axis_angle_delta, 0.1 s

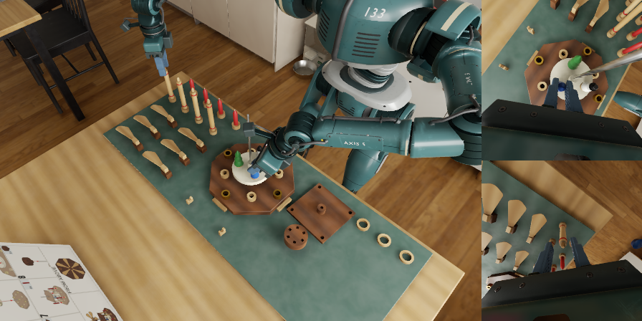R 443 -413 147, 0 1 -100, -70 -71 -1, 34. L 494 36 110, 19 -47 -86, -93 -36 -1, 14. Base. Camera 864 421 833, -39 -46 -79, -72 69 -5

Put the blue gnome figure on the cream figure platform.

right position: 0.0 0.0 0.0
left position: 0.0 0.0 0.0; gripper: 3.1
